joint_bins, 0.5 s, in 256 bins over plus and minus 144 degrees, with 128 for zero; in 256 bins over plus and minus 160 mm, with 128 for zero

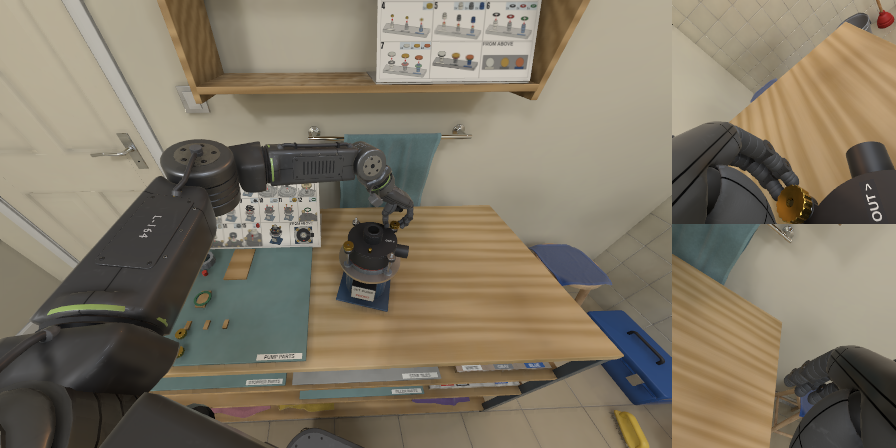R joints 27 105 -4 120 97 -70 29, 419 -384 383, 0 0 -100, 100 0 0, 81, tips 13 -10 103, 18 89 104, 3 90 105, -11 90 102, -24 88 86. L joints 99 25 -103 78 108 -48 -15, 594 14 223, -1 2 -100, -45 89 2, 25, tips 12 -20 105, 20 -58 105, 5 -58 105, -8 -34 52, -18 -34 48. Torso joints 718. Base. Head 18 42. Camera 133 25 615, 71 23 -67, 31 -95 0

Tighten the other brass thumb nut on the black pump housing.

128 128 128 128 128 128 128 255 128 128 128 128 128 128 128 128 128 128 128 128 128 128 128 137 118 118 133 106 113 198 78 129 127 128 128 128 128 128 128 128 128 128 130 128 128 129 128 128 128 128 128 128
